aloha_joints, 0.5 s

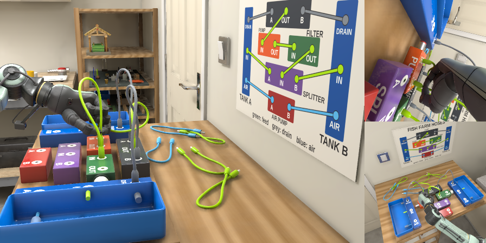R joints -39 -2 121 -49 -72 -34, 556 133 95, 56 -72 -41, 76 64 -10, 0, tips 22 46 129, 25 63 131, 8 54 76, -14 52 67. Torso joints 700. Base. Camera 533 -835 371, 22 94 -25, 97 -23 0
[-0.687, -0.033, 2.110, -0.858, -1.251, -0.586, 0.00, 0.022, 0.046, 0.129, 0.025, 0.063, 0.131, 0.008, 0.054, 0.076, -0.014, 0.052, 0.067, 0.700, 0.000, 0.000, 0.000]

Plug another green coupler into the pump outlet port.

[-0.696, -0.031, 2.121, -0.857, -1.274, -0.627, 0.00, 0.026, 0.071, 0.112, 0.030, 0.041, 0.114, 0.008, 0.053, 0.076, -0.014, 0.051, 0.067, 0.698, 0.000, 0.000, 0.000]
